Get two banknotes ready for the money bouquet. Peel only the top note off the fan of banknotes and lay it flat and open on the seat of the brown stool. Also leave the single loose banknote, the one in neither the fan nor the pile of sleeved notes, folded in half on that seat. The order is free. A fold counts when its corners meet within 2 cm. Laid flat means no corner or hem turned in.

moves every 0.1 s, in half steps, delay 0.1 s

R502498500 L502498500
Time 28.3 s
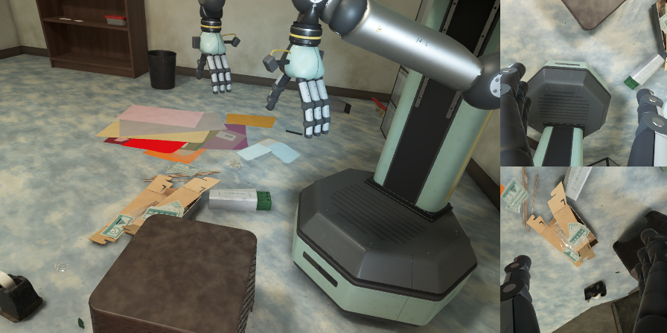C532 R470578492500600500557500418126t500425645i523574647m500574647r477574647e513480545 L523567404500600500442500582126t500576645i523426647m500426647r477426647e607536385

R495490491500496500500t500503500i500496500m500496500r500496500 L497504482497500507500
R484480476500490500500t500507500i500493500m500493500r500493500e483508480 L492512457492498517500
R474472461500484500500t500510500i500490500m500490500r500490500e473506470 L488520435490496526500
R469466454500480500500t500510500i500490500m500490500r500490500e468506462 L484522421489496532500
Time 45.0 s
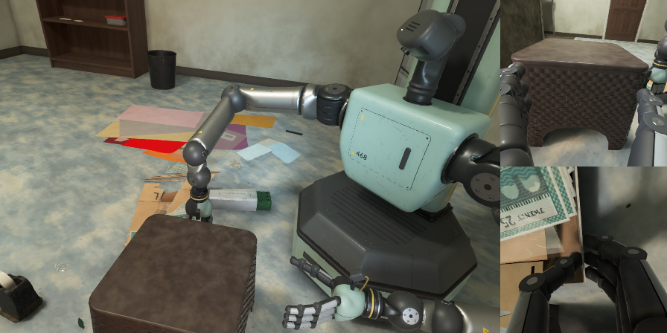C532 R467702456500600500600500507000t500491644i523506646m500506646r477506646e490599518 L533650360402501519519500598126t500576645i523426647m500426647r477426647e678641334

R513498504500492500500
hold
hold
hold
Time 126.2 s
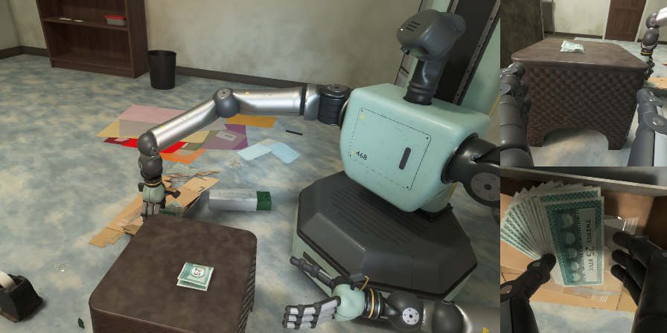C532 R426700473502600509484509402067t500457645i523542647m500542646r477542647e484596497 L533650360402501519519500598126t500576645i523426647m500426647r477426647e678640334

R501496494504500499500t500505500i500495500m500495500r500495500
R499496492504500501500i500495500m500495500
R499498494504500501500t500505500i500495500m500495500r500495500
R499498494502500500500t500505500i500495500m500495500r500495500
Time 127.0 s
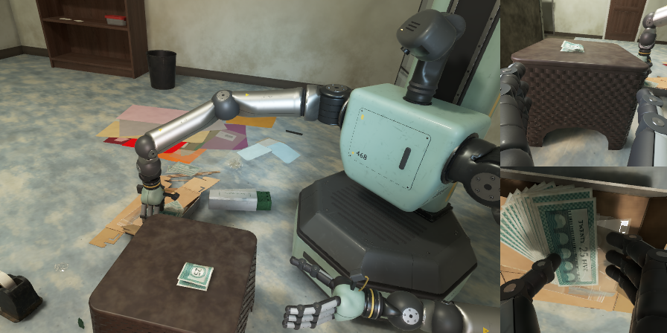C532 R425700471502599510484510402053t500464645i523534647m500534646r477535647e483596494 L533650360402501519519500598126t500576645i523426647m500426647r477426647e678640334

Rt500500501i500499500m500499500r500499500
Rt500499500
Rt500499500
hold
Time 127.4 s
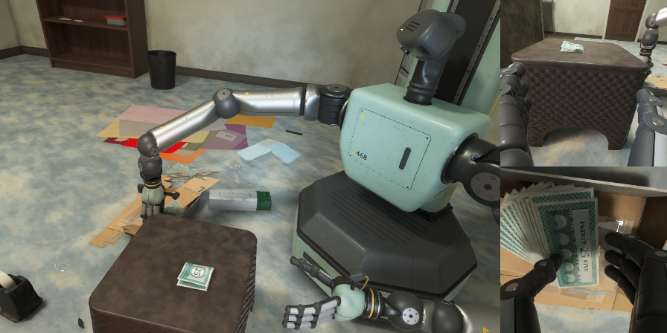C532 R425701471501600507484507402051t500465645i523533647m500533647r477533647e484596496 L533650360402501519519500598126t500576645i523426647m500426647r477426647e678640334

R500498502t500497500i500504500m500503500r500503500
R501498504t500493500i500507500m500507500r500507500
R503498506498500500500i500507500m500507500
R503498506t500494500
R501498506
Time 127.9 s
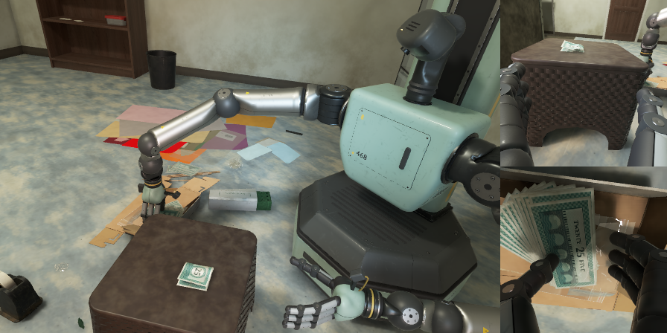C532 R426701472501600506484506401061t500460645i523539647m500539647r477539647e484596498 L533649360402501519519500598126t500576645i523426647m500426647r477426647e678640334

R501498506
Rt500499500
hold
hold
R501498504t500498500i500502500m500502500r500502500
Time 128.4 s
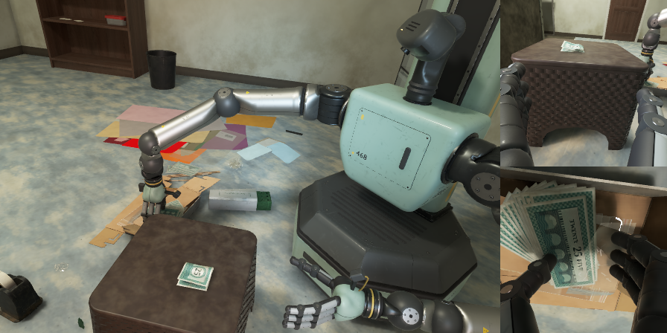C532 R426701473501600506484506401065t500458645i523540647m500540647r477540647e484596499 L533649360402501519519500598126t500576645i523426647m500426647r477426647e678640334

R501498506t500495500i500506500m500506500r500506500
R503498506t500491500i500509500m500509500r500509500
R503498506t500489500i500511500m500511500r500511500
R501496506t500488500i500511500m500511500r500512500
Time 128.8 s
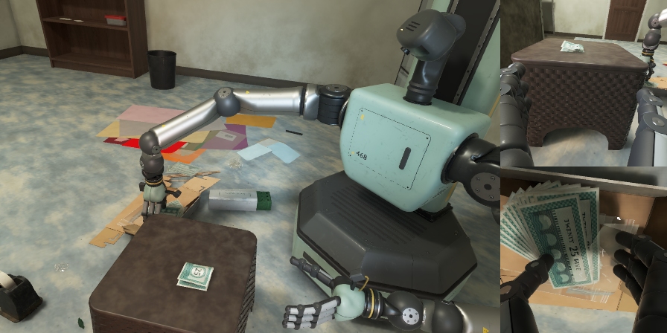C532 R426701474501600506484506401077t500452645i523547647m500547647r477546647e484596500 L533649360402501519519500598126t500576645i523426647m500426647r477426647e678640334

R501496506t500488500i500511500m500511500r500511500
R501498506
R501498506
R501498508
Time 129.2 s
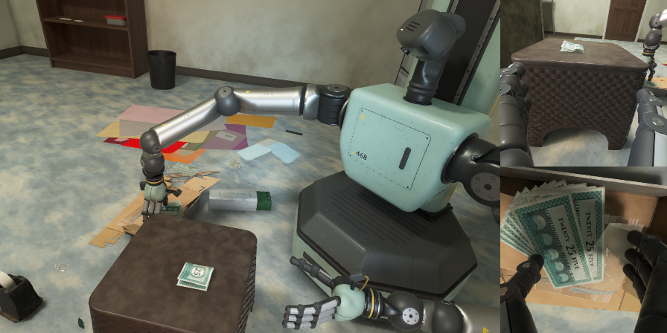C532 R426701475501600506484506401100t500441645i523558647m500558647r477558647e484596501 L533649360402501519519500598126t500576645i523426647m500426647r477426647e678640334

R501498508
R501498506
R503498506
R503496506
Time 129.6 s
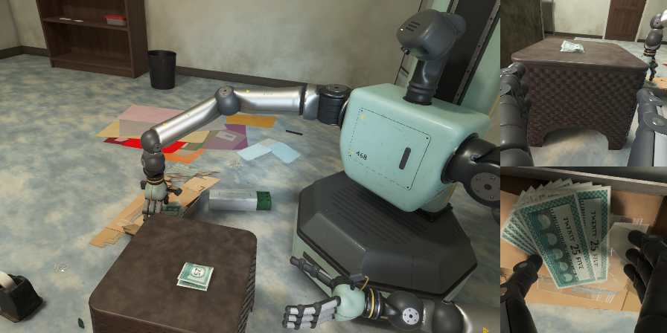C532 R426701477501600506484506401102t500439645i523559647m500559647r477559647e485596502 L533650360402501519519500598126t500576645i523426647m500426647r477426647e678640334

R501496506
hold
hold
hold
R500496498506500499500t500504500i500497500m500497500r500498500
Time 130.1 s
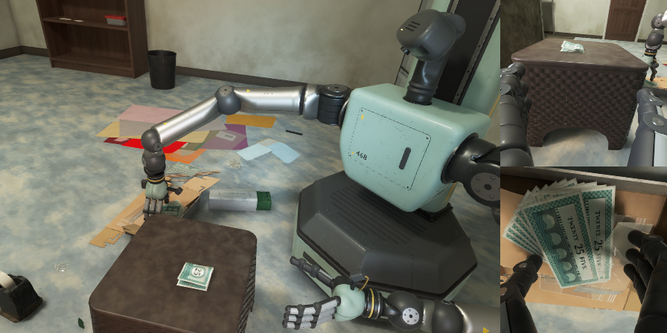C532 R426700478501600506484506401102t500439645i523559647m500559647r477559647e485596503 L533649360402501519519500598126t500576645i523426647m500426647r477426647e678640334

R499492494512500498500t500508500i500494500m500494500r500494500
R499490490512498500500t500511500i500491500m500491500r500491500
R499494490t500510500i500489500m500489500r500489500
R499496490502500500500i500489500m500489500r500489500
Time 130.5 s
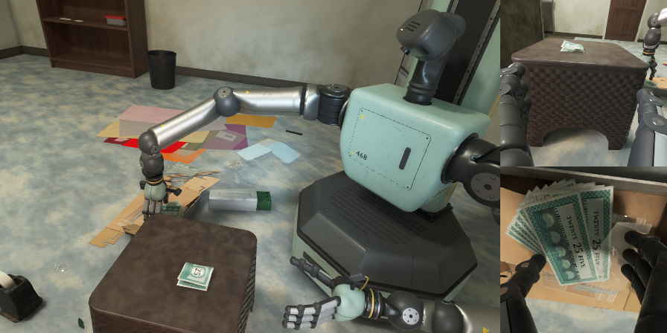C532 R426699477502599512485512402091t500445645i523554647m500554647r477554647e484596498 L533650360402501519519500598126t500576645i523426647m500426647r477426647e678640334

R499498492502500500500t500505500i500489500m500489500r500489500
R499498494502498500500t500505500i500489500m500489500r500489500
R499498496502498500500t500506500i500488500m500488500r500488500
R499498494502498500500t500508500i500495500m500495500r500495500
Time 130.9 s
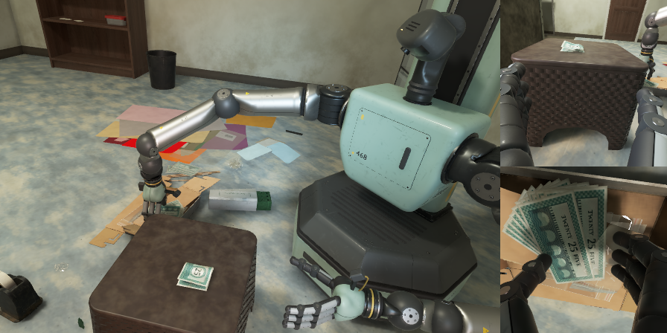C532 R426699475502599514485514402071t500452645i523541647m500540647r477541647e484596495 L533649360402501519519500598126t500576645i523426647m500426647r477426647e678640334

R499498492t500509500i500495500m500495500r500495500
R499498494502498500500t500509500i500496500m500496500r500496500
R499498494t500500499i500499500m500499500r500499500
R499498494502498500500t500504499i500496499m500496499r500496499
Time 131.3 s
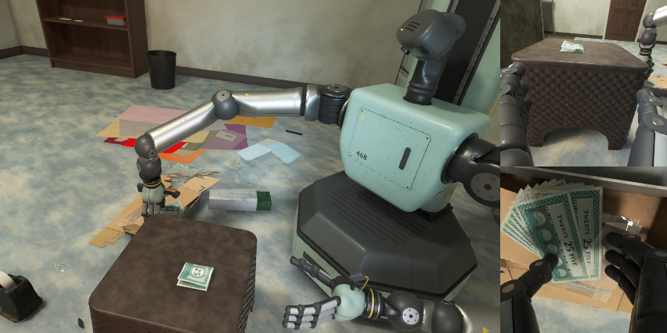C532 R425699474502599515486515402055t500461646i523533647m500533647r477533647e483596492 L533649360402501519519500598126t500576645i523426647m500426647r477426647e678640334

R499498494t500502500i500499500m500499500r500499500
R499498494502498500500t500505500i500499500m500499500r500499500
R499498494t500501500
R499500494498498502500t500504499i500498499m500498499r500498499
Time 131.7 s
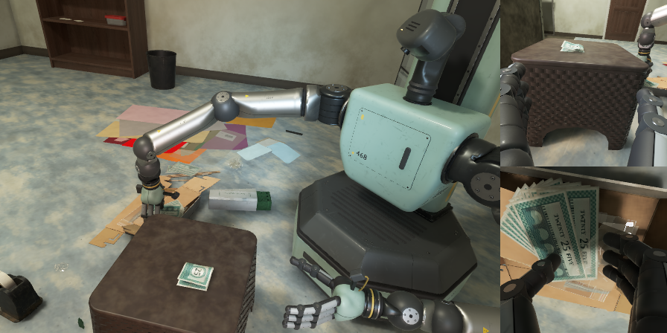C532 R425699472502599517488517402049t500464645i523531647m500531647r477531647e483597489 L533650360402501519519500598126t500576645i523426647m500426647r477426647e678640334

R499500494494498501500t500502500i500500499m500500499r500500499
R499500494492498501500i500499500m500499500r500499500
R499502496488498502500t500501501i500501501m500501501r500501501
R500502500488498502500t500501500
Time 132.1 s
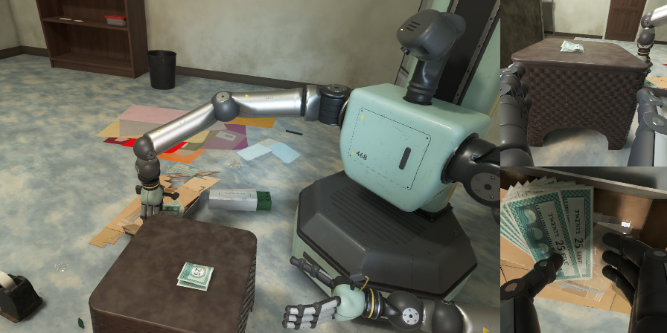C532 R425700471501599513489513401047t500466645i523530646m500530646r477530646e483597491 L533650360402501519519500598126t500576645i523426647m500426647r477426647e678640334

R500502500488498502500
hold
hold
hold
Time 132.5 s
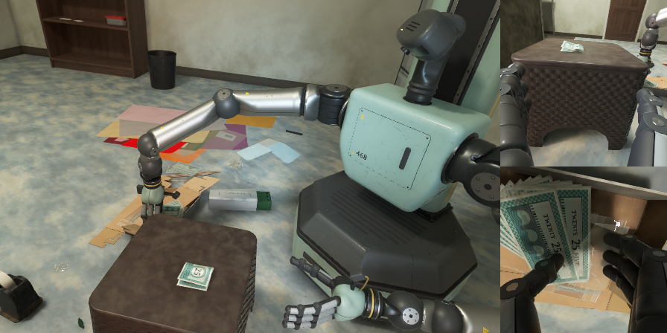C532 R425701471500600506490506401046t500467645i523531647m500531647r477531647e484597497 L533649360402501519519500598126t500576645i523426647m500426647r477426647e678640334

hold
R501498504500498500500t500497500i500503500m500503500r500503500
R499498506500496500500t500494500i500506500m500506500r500506500
R499496506498494500500t500490500i500510500m500510500r500509500
R499496506498494500500t500488500i500511500m500511500r500511500
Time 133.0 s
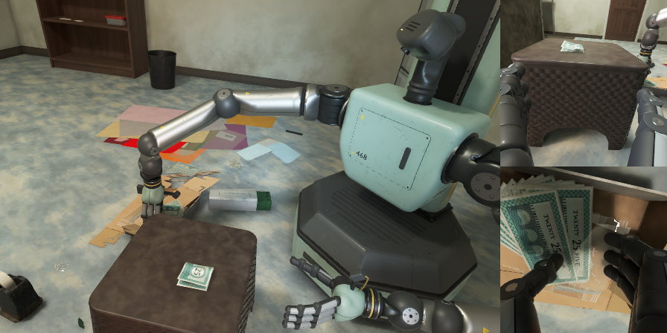C532 R425701471500600506492506400053t500464645i523535647m500535647r477535647e484596498 L533650360402501519519500598126t500576645i523426647m500426647r477426647e678640334

R499498506500494500500t500488500i500511500m500511500r500511500
R497498507500494500500
R497498507500494500500
R499498508500494500500
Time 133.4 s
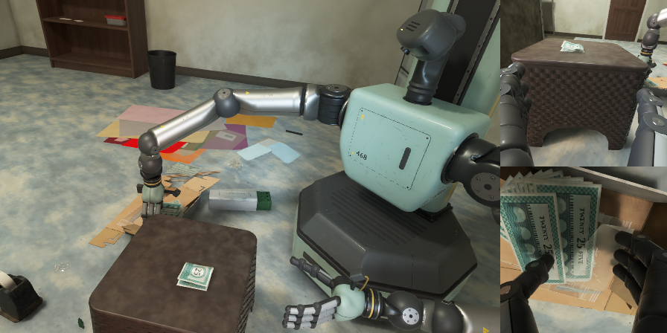C532 R424701473500600505497505400075t500453645i523546647m500546647r477545647e484596498 L533649360402501519519500598126t500576645i523426647m500426647r477426647e678640334

R499498506500494500500
R499498506500494500500
R499498506500494502500
R499498506500496502500
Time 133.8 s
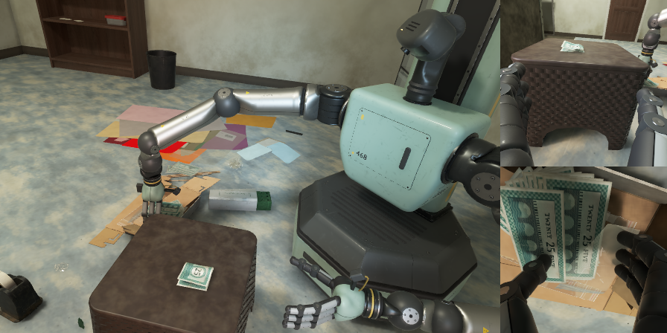C532 R424701474500600505501505400078t500451645i523547647m500547647r477547647e484596498 L533649360402501519519500598126t500576645i523426647m500426647r477426647e678640334

R499496504500498500500
hold
hold
hold
